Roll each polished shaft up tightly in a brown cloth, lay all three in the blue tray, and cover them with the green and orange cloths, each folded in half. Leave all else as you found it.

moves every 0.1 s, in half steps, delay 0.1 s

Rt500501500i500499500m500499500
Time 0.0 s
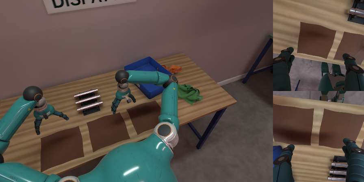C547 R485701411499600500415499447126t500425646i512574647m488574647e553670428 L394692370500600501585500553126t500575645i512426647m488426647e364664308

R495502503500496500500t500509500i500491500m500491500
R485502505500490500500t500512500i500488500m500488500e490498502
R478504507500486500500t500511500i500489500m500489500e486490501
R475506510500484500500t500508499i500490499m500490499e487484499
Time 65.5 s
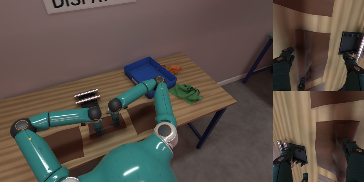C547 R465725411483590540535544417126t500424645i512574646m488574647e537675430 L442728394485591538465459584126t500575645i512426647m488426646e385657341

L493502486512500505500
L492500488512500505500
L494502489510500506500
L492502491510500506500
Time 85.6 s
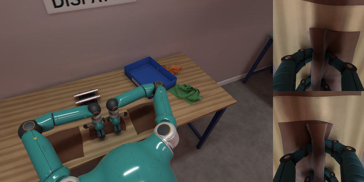C547 R470740396500600500539500408029t500476646i512522646m488522647e537684430 L448741386500600500461500592030t500524646i512477646m488477646e386667345

Rt500521492i500483495m500483495
Rt500531485i500475490m500475490 L500502500t500494500i500505500m500505500
Rm500474490 Lt500499500i500506500
Rt500530485 Lm500506500
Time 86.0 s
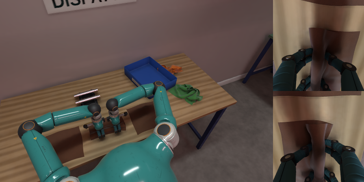C547 R470740396500600500539500408026t500478645i512521646m488521646e537685430 L447741387500600500461500592029t500523646i512478647m488477647e386667345

Li500502499
Lm500507499
Lt500498499m500508499
Lt500492497i500507498m500507497
Lt500480492i500516495m500516494
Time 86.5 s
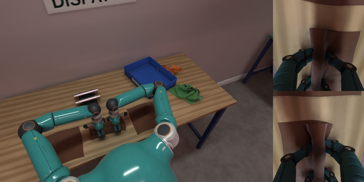C547 R470740396500600500539500408026t500479645i512521646m488521646e537685430 L448741386500600500461500592029t500525646i512479647m488479648e386667345

Lt500469486i500524491m500525490
Lt500467484i500527489m500527488
hold
R500502500
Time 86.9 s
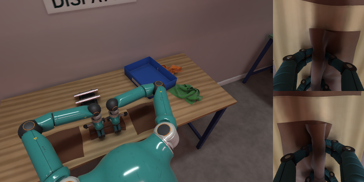C547 R470740396500600500539500408025t500479645i512521646m488521646e537685430 L447741386500600500462500592026t500523645i512480646m488479647e386667345

hold
hold
R500504500 L502502501
hold
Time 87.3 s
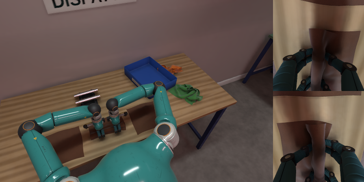C547 R470740396500600500539500408025t500479645i512521646m488521646e537685430 L447741386500600500462500592026t500523645i512480646m488479647e386667345

hold
hold
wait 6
R499498502498500499500 L502498501497500497500
R499494502494500498500 L500492503493500496500
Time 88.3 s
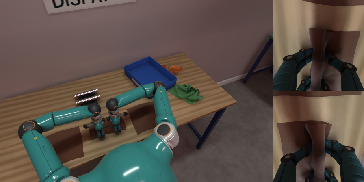C547 R470740396500600499539499408025t500479645i512521646m488521646e537685430 L447741386500600500462500592026t500523645i512480646m488479647e386667345

R497490500493500496500 L500490503491498495500
R499488502493500496500 L500488503491498495500
R497490500490500496500 L502490501488500495500
R499492502488500495500 L502492501488500495500
